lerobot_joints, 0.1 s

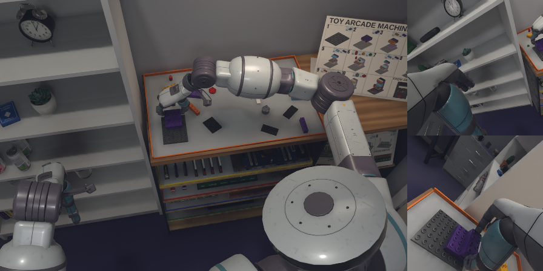R joints 126 31 -82 91 87 -58 -13, 836 43 62, 18 -4 -98, 34 94 3, 36, tips 21 20 153, 21 97 155, 9 56 78. L joints 52 91 22 120 91 -90 31, 561 473 275, 0 0 -100, -100 0 0, 119, tips 21 14 152, 30 -130 154, 6 -130 154. Torso joints 268. Camera 28 340 1183, 49 -26 -83, -47 -88 0
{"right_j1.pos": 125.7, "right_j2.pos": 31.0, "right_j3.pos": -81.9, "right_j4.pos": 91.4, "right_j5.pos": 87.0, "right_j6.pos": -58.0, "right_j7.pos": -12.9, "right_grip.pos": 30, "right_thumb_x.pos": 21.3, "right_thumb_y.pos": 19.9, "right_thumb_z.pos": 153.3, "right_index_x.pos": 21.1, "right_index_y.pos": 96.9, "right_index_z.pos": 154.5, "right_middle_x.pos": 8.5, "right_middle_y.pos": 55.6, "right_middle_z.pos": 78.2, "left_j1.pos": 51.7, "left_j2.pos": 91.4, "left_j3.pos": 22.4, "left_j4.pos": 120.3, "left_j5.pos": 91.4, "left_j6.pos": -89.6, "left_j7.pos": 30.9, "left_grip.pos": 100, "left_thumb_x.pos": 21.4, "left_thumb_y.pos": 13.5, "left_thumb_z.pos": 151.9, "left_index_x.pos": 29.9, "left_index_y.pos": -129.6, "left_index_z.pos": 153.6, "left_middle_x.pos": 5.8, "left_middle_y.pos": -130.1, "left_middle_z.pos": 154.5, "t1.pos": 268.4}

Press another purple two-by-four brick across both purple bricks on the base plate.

{"right_j1.pos": 125.6, "right_j2.pos": 31.0, "right_j3.pos": -83.0, "right_j4.pos": 91.4, "right_j5.pos": 87.0, "right_j6.pos": -56.8, "right_j7.pos": -12.9, "right_grip.pos": 17, "right_thumb_x.pos": 24.3, "right_thumb_y.pos": 53.1, "right_thumb_z.pos": 145.4, "right_index_x.pos": 26.1, "right_index_y.pos": 63.1, "right_index_z.pos": 146.6, "right_middle_x.pos": 8.5, "right_middle_y.pos": 55.6, "right_middle_z.pos": 78.1, "left_j1.pos": 51.6, "left_j2.pos": 91.6, "left_j3.pos": 22.3, "left_j4.pos": 120.2, "left_j5.pos": 91.4, "left_j6.pos": -89.4, "left_j7.pos": 30.8, "left_grip.pos": 100, "left_thumb_x.pos": 21.4, "left_thumb_y.pos": 13.5, "left_thumb_z.pos": 151.9, "left_index_x.pos": 29.9, "left_index_y.pos": -129.6, "left_index_z.pos": 153.6, "left_middle_x.pos": 5.7, "left_middle_y.pos": -130.1, "left_middle_z.pos": 154.5, "t1.pos": 268.4}
